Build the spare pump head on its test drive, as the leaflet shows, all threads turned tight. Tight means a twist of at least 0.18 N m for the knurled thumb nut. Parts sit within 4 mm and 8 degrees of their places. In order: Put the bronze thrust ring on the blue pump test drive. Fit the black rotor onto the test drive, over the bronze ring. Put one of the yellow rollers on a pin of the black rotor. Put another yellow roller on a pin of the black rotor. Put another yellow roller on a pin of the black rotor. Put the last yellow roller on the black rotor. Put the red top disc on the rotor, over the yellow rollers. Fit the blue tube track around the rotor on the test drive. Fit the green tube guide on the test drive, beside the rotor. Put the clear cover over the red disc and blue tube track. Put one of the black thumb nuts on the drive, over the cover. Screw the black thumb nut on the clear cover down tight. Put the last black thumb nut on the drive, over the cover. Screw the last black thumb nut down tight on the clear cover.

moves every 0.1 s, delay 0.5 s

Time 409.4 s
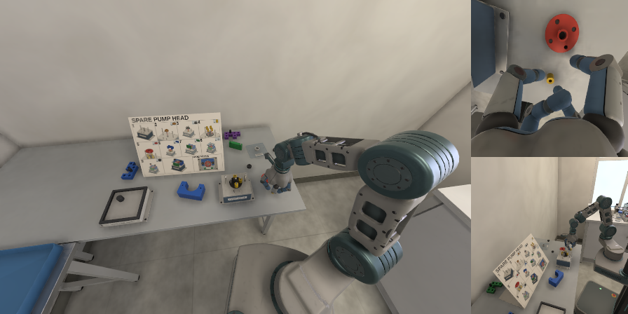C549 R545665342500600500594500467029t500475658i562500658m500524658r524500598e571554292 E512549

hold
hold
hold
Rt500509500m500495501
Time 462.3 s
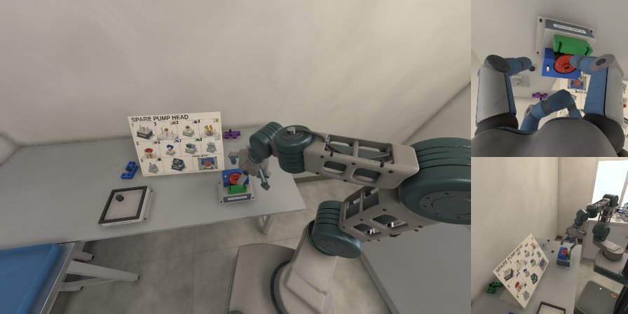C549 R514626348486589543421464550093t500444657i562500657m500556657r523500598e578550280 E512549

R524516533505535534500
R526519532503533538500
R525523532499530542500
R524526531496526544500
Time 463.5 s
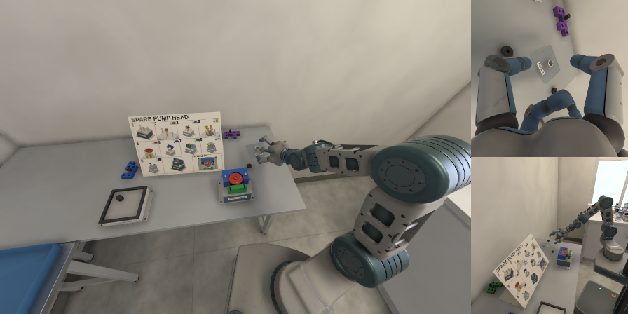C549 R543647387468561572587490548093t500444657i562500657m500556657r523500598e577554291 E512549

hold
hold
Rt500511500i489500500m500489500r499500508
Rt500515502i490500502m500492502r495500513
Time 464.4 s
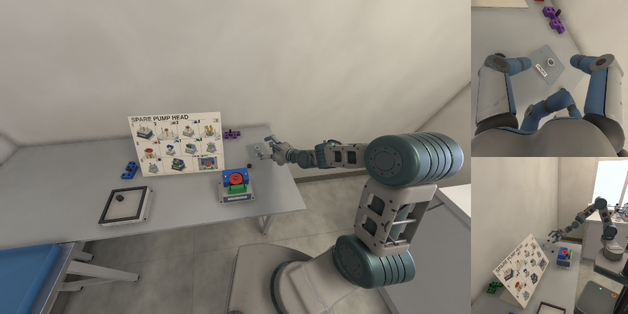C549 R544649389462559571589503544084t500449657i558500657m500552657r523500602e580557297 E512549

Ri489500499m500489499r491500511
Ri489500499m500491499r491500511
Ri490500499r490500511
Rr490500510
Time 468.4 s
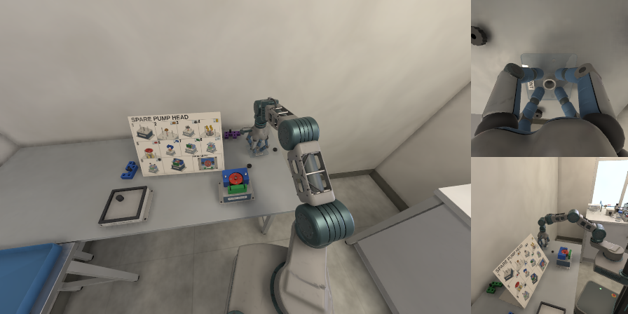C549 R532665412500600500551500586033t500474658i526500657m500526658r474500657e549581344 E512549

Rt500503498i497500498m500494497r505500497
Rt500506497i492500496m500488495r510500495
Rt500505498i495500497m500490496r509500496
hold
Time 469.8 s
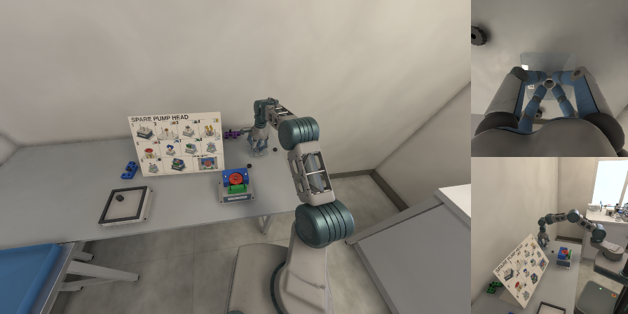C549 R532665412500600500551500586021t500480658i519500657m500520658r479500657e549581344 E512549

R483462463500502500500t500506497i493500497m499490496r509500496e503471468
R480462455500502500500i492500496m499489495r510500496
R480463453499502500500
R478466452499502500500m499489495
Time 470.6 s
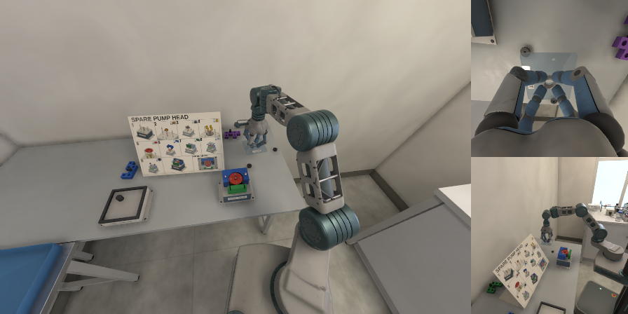C549 R523639393500600501553500585021t500481657i519500657m500520658r479500657e550564326 E512549

R475491445
R477495450499502500500
R480497457498503500500
R485503468
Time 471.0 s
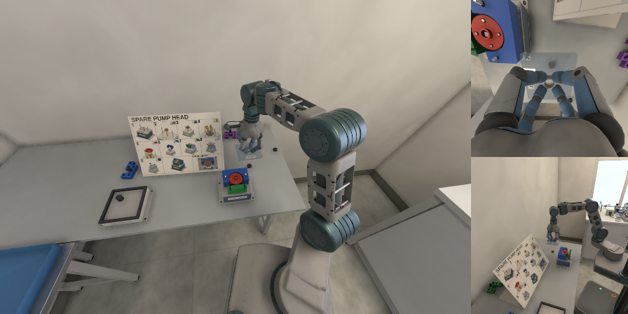C549 R511627368500600501557499582021t500481657i519500657m500520658r479500657e552554309 E512549

R490509478499501500500
R495511489
R498509497
R500506500
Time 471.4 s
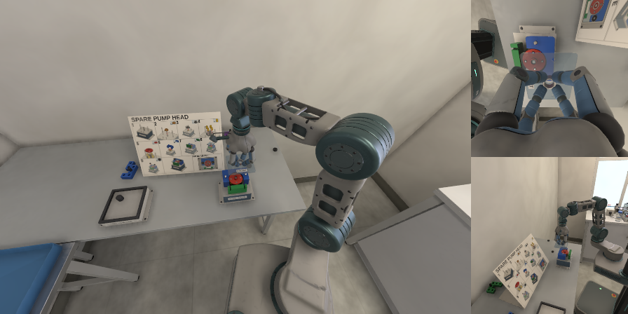C549 R503625349500600501560500580021t500481657i519500657m500520658r479500657e554551298 E512549

hold
hold
hold
hold
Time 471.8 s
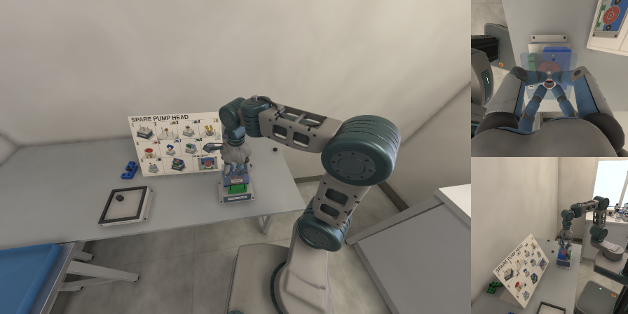C549 R500629343500600500560500580021t500481657i519500657m500520658r479500657e554550297 E512549

Ri492501497m499489496r510501496
Ri492501497m499489496r510501496
Ri492501496m499489495r510501495
Ri492501496m499489495r510501495
Ri492501496m499489495r510501495
Ri492501497m499489495r510501496
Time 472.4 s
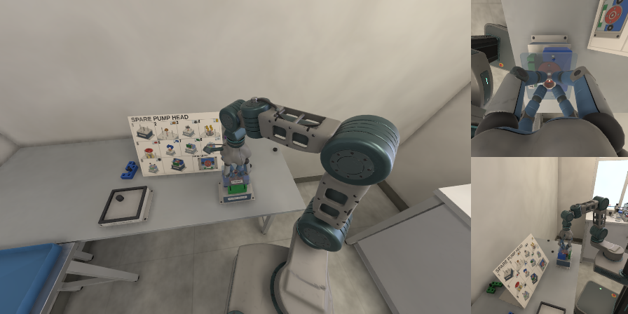C549 R500630343500600500560500580020t500481657i519500657m500520658r479500658e554550297 E512549

R500501500i492501497m499489495r510501496
R501503500500500499500i492501497m499489495r510501496
R502504500i492501496m499489495r510501495
R501504500501500499500i492501496m499489495r510501495
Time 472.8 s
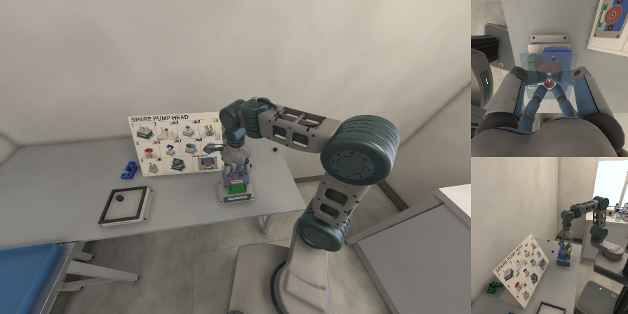C549 R500630343500600500560500580020t500481657i519500657m500520658r480500657e554550297 E512549

R500503500i492501496m499489495r510501495
R500502500i492501496m499489495r510501496
R500502500i492501496m499489495r510501496
R500502500i492501496m499489495r510501496
Ri492501496m499489495r510501495
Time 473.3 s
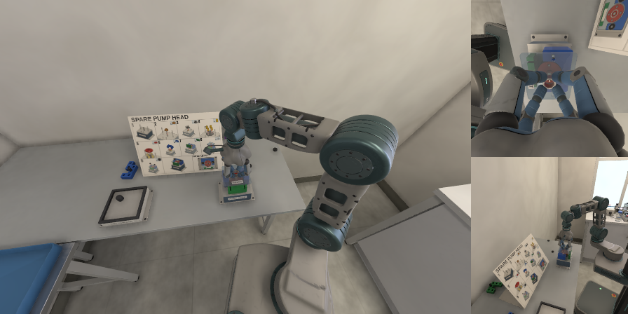C549 R501631343501600500560500580020t500481657i519500657m500520658r480500657e553550297 E512549

R500501500i492501496m499489495r510501495
R501502500i492501497m499489495r510501496
R501502500i492501497m499489495r510501496
R500503500i492501497m499489495r510501496
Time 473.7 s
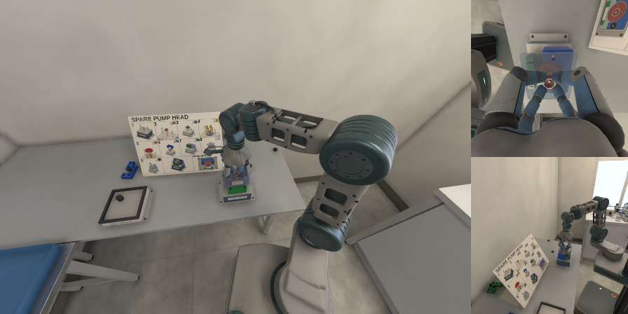C549 R501632344501600501560499580020t500481657i519500657m500520658r479500658e553551297 E512549

R500504500i492501496m499489495r510501495
R500505500i492501496m498489495r510501495
R500505500i492501496m498489495r510501495
R500504500t500505498i492501497m498489495r510501496
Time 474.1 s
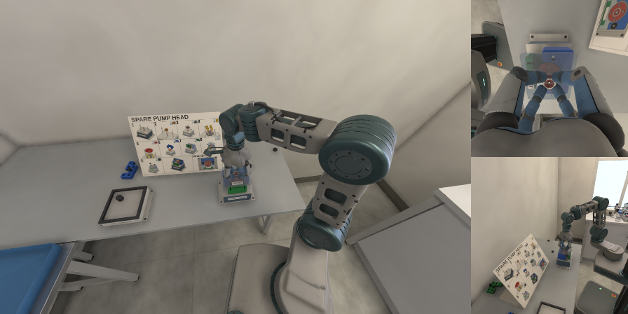C549 R501633344501600501560499580020t500481657i519500657m500520658r480500657e553551297 E512549

R501503500i492501497m498489495r510501496
R500500500i493501497m498489495r510501496
Ri493501497m498489495r510501496
Ri492501496m498489495r511501495
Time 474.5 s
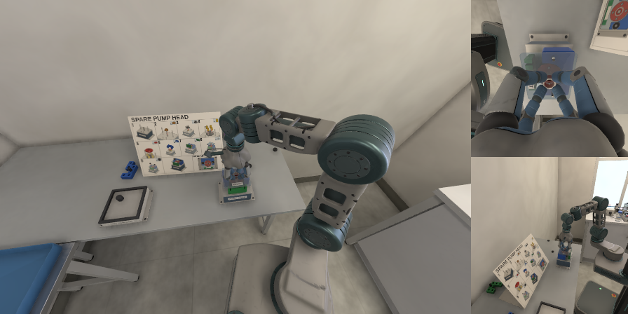C549 R501635344501600501560499580020t500481657i519500657m500520658r480500657e553551298 E512549

Ri492501496m498489495r510501495
Ri493501496m498489495r510501495
Ri493501497m498489495r510501496
Ri493501497m498489495r510501496
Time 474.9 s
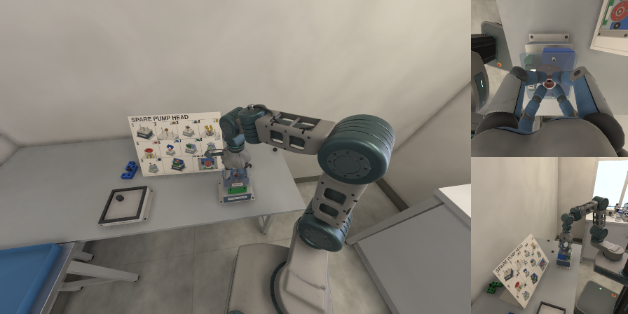C549 R501635344501600501560499580020t500481657i519500657m500520658r479500658e553551298 E512549

R501500500i493501497m498489495r510501496
Ri493501497m498489495r511501495
R501502500i492501497m498489495r511501495
R501503500i493501497m498489495r511501495
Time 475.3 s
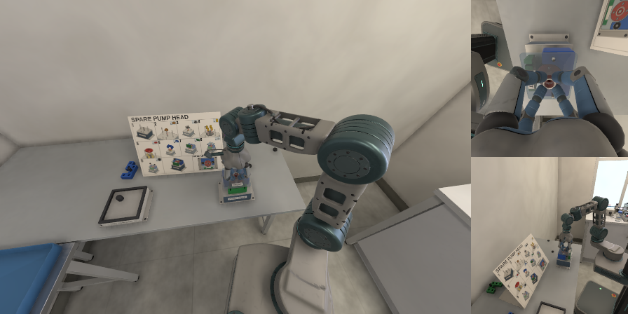C549 R501635344501600501560499580020t500481657i519500657m500520658r480500657e553551298 E512549

R501504500i493501497m498489495r510501495
R501505500i493501497m498489495r510501495
Ri493501497m498489495r510501495
R501506500i493501497m498489495r510501496
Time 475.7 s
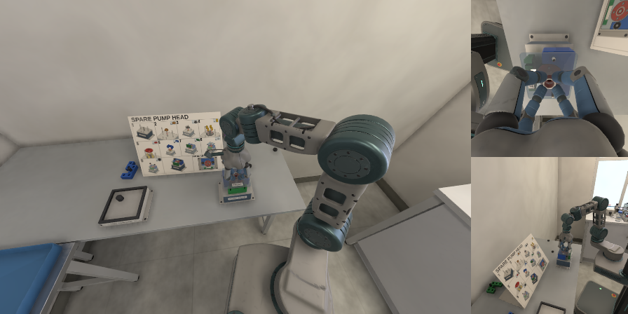C549 R501635344501600501560499580020t500481657i519500657m500520658r480500658e553551298 E512549

Ri493501497m498489495r510501496
R500500500i493501497m498489495r510501496
Ri493501497m498489495r510501496
Ri493501497m498489495r511501495
Ri493501497m498489495r510501495
Ri493501497m498489495r511501495
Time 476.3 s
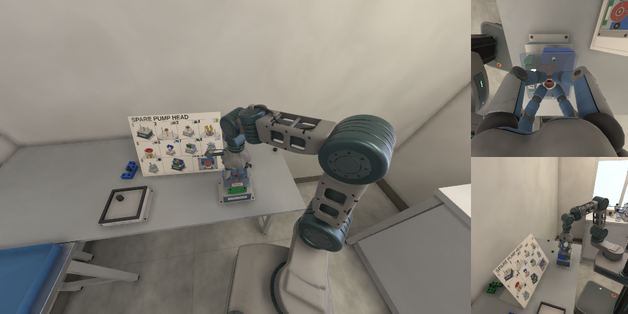C549 R501635344500600501560499580020t500481657i519500657m500520658r480500657e553551298 E512549

Ri493501497m498489494r510501495
Ri493501497m498489494r510501495
R500500500i493501497m498489494r510501495
Ri493501497m498489495r510501495
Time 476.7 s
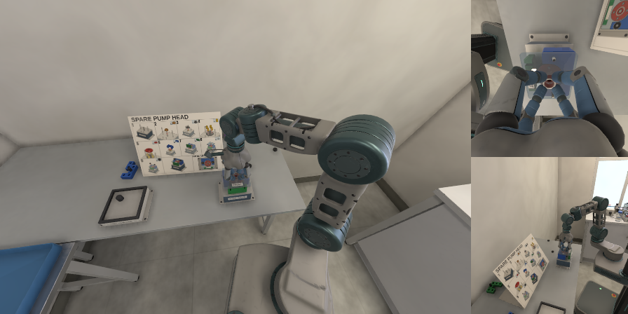C549 R501635344501600501560499580020t500480657i519500657m500520658r480500658e553551298 E512549

Ri493501497m498489495r510501495
Ri493501497m498489495r510501495
R500501500i493501497m498489495r510501496
Ri493501497m498489495r510501496
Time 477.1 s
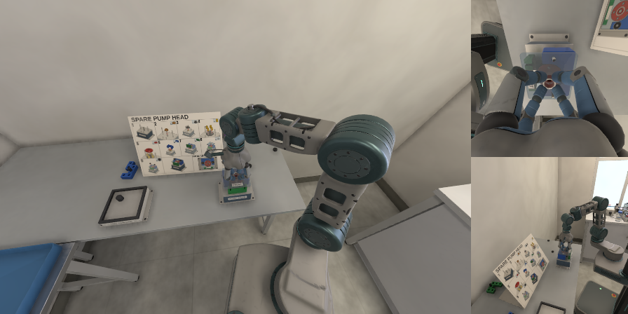C549 R501635343501600501560499580020t500480657i519500657m500520657r480500657e553551298 E512549

R500502500i493501497m498489495r510501496
R500503500i493501497m498489495r511501495
Ri493501497m498489495r510501495
R500504500i493501497m498489495r510501495
R500500500i493501497m498489495r510501495
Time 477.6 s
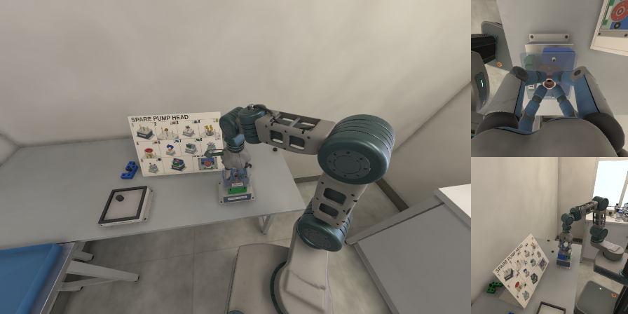C549 R501635343501600501560499580020t500480657i519500657m500520657r480500657e553551298 E512549

Ri493501497m498489495r510501495
Ri493501497m498489495r510501495
Ri493501497m498489495r510501496
Ri493501497m498489495r510501496
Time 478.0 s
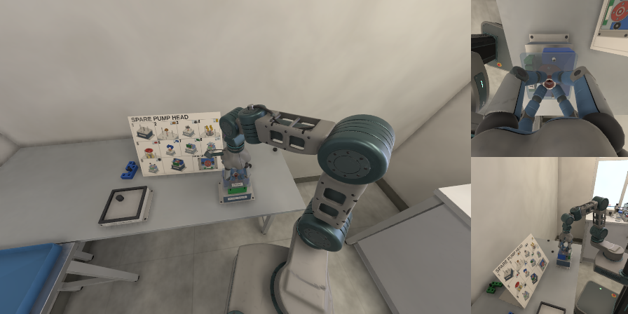C549 R500635344501600501560499580020t500481657i519500657m500520657r480500657e553551298 E512549

Ri493501497m498489495r510501496
R500500500i493501497m498489495r511501495
R500499500i493501497m498489495r511501495
R499498500i493501497m498489495r511501495
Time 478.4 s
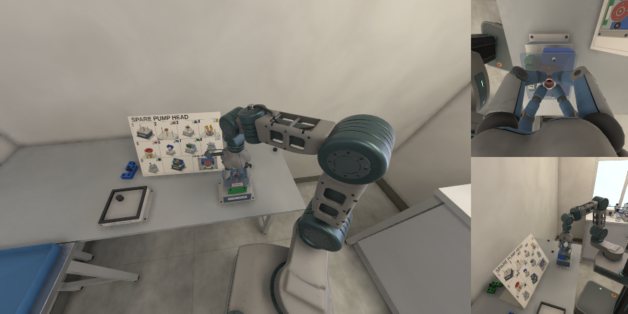C549 R501635343501600501560499580020t500480657i519500657m500520657r480500657e553551298 E512549

R499499500i493501497m498489495r511501495
R499500500i493501497m498489495r510501495
R500502500i493501497m498489495r510501495
R500502500i493501497m498489496r510501496
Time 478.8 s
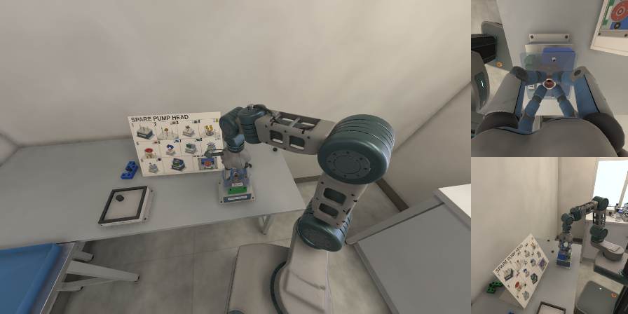C549 R501635343501600501560499580020t500480657i519500657m500520657r480500657e553551297 E512549

R500502500i493501497m498489496r510501496
Ri493501497m498489496r510501496
R500501500i493501497m498489495r511501495
R500502500i493501497m498489495r511501495
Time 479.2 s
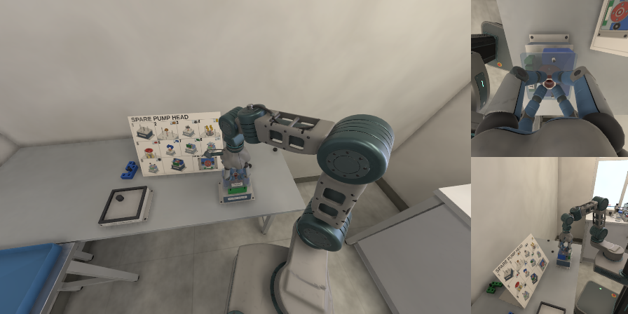C549 R500635343501600501560499580021t500480657i519500657m500520657r480500657e552551298 E512549

R500502500i493501497m498489495r511501495
R501501500i493501497m498489495r511501495
R501501500i493501497m498489495r510501495
Ri493501497m498489495r510501495
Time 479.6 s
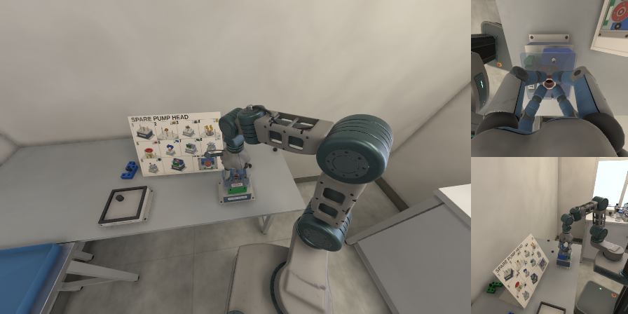C549 R500636343501600501560499580021t500480657i519500657m500520658r480500657e552551298 E512549

R500501500i493501497m498489495r510501496
Ri493501497m498489495r510501496
Ri493501497m498489495r510501496
Ri493501497m498489495r510501496
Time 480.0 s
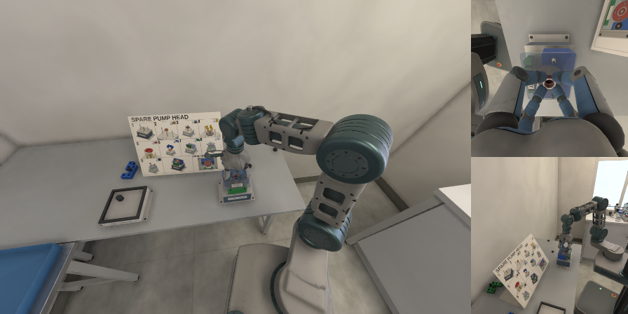C549 R500636344501600501560499580020t500480657i519500657m500520658r480500657e552551298 E512549

Rt500503499i496501499m499494498r505501498
Rt500501500i499500500m500501500r500500499
Rt500498500i502500500m500502500r498500500
Rt500496500i504500500m500504500r496500500
Rt500492500i508500500m500508500r493500500
Rt500491500m500509499r493500500
Rt500492500m500509499r496500500
Rt500494500m500504499r499500500
Ri502500500m500499500
Rt500502500i497500499m500495499r504500499
Rt500508498i489500496m500488496r512500496
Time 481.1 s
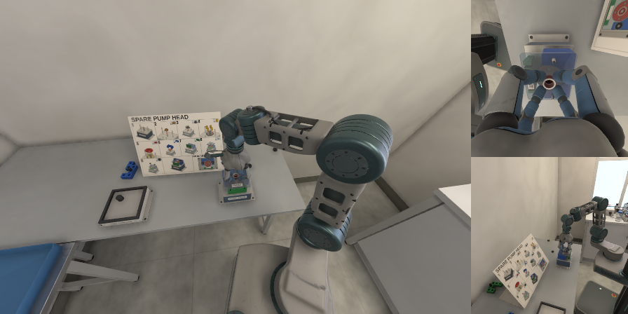C549 R500637344501600501560499580030t500475657i524500657m500525658r474500657e552551298 E512549

Rt500515495i480500491m500481492r520500491
Rt500514494i480500490m500480491r520500490
R500497500t500496503i509500503m500508504r491500503
R500492499t500491504i511500504m500511505r489500504
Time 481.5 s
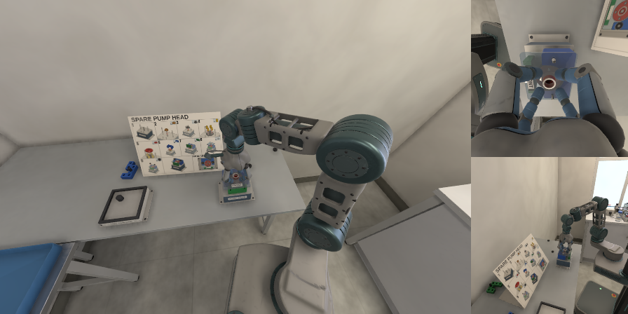C549 R500637344501600501560499580042t500469657i527500657m500530657r472500657e552551298 E512549

R501482500500501500500t500490505i512500505m500512505r488500504
R503472503502504501500t500496501i506500502m500506502r495500502
R511470509506513505500i501500500m500500499r500500499
R522476516511527511500t500501499i498500499m500498499r502500499
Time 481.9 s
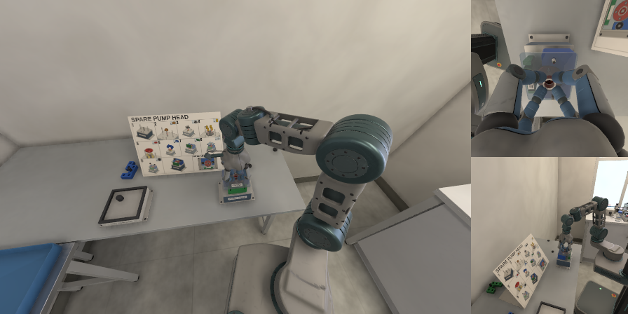C549 R500637343501600501560499580021t500480654i519500654m500520654r480500655e552551298 E512549

R530489521513536517500
R533505524513538521500t500501500
R533520524512538523500
R532531524510537525500
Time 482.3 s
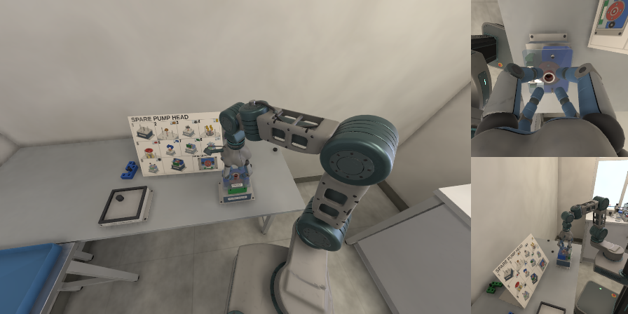C549 R501628344500600503564498577041t500471658i530500659m500530659r470500658e557550294 E512549

R529537521508532525500
R524539517506525523500
R518536513504519518500
R514531510502513514500e500501516
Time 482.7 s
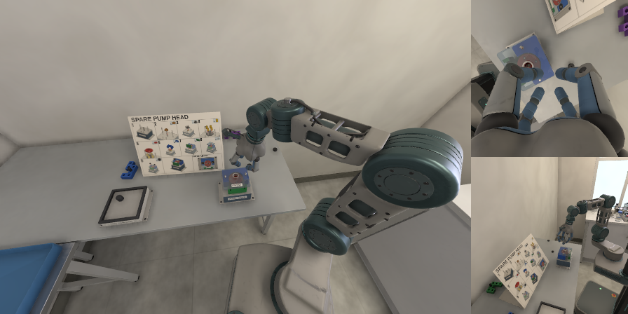C549 R513626355482595526593509535038t500472658i529500658m500528658r472500657e572549282 E512549

R509524507501508510500e501503516
R506515503501505506500
R502508502501503503500
hold
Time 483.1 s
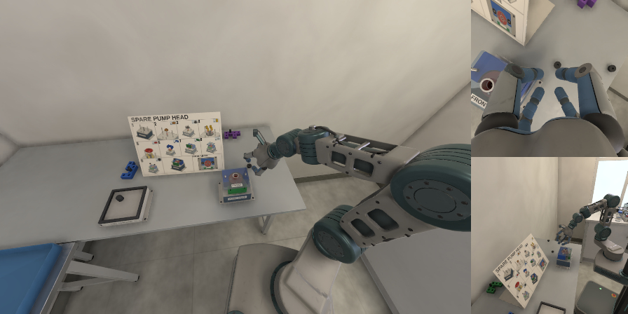C549 R524641364467582547592540495037t500472658i528500658m500528658r472500657e575549280 E512549

hold
hold
hold
hold
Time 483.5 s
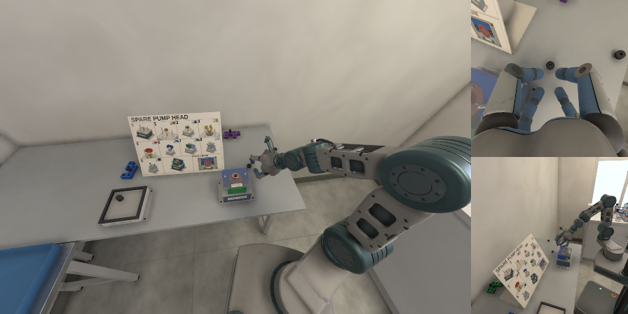C549 R528649366463576553584551485037t500472658i528500658m500528658r472500657e575550285 E512549

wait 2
R498502502498499498500
R496503505495498494500
R492506511490496489500
R489508516485494485500
R486511521480491481500
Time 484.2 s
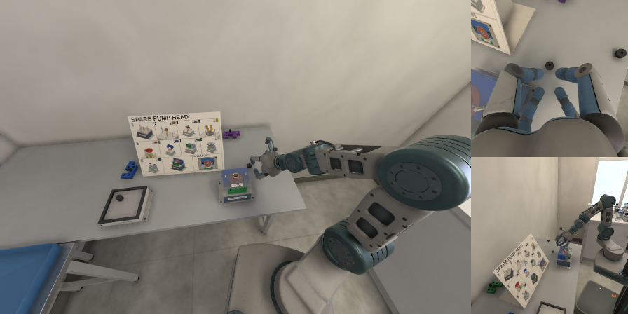C549 R528649366463576553584552485037t500472658i528500658m500528658r472500657e575550285 E512549

R484513523477489479500
R484514521477489480500
R486514517480491483500
R491518511487494489500
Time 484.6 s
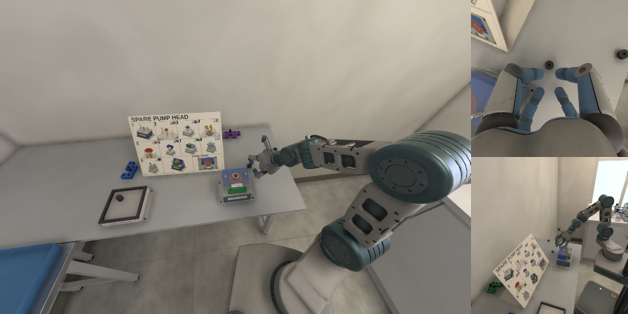C549 R526652370470585542590540484037t500472658i528500658m500528658r472500657e569551294 E512549

R496521505494497495500
R500517501
R500510501
R500505500
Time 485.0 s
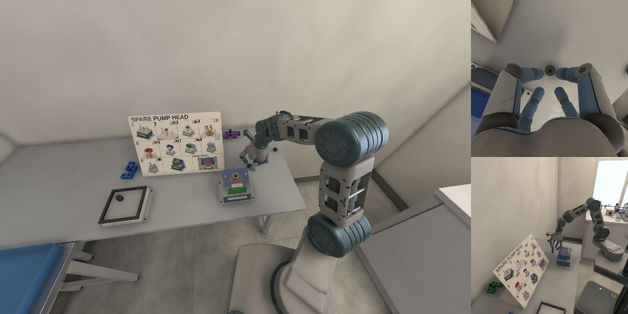C549 R520657377493599509599508491037t500472658i528500658m500528658r472500657e552559318 E512549

hold
hold
hold
Rt500506500i494500500m500495500r505500500
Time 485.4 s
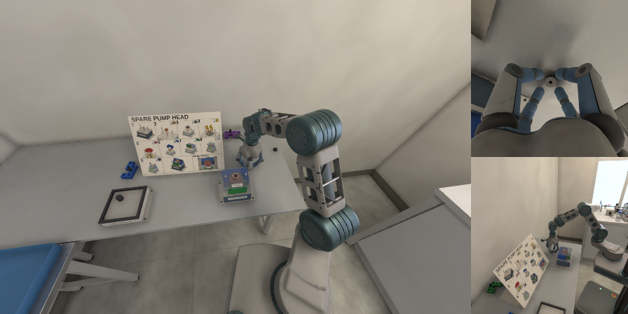C549 R519665380500600499600500495037t500472658i528500658m500528658r472500657e547564324 E512549

hold
Rt500506500m500495500r505500500
Rt500506500i494500500m500495500r505500500
Rt500506500i494500500m500495500r505500500
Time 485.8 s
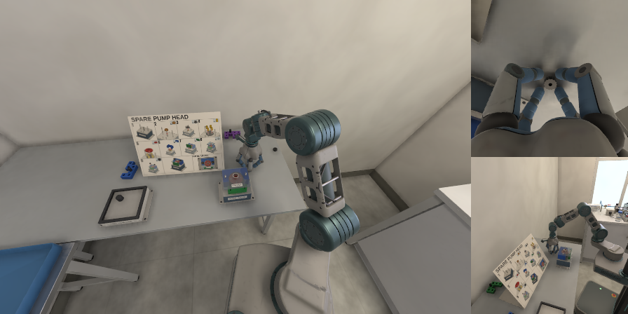C549 R519666380500600500600500495037t500472658i528500658m500528658r472500657e547564324 E512549

Rt500506500i494500500m500495500r505500500
Rt500500499i500500499m500500499r502500500
Rt500505497i493500496m500492496r506500497
Rt500509495i487500493m500486493r511500494
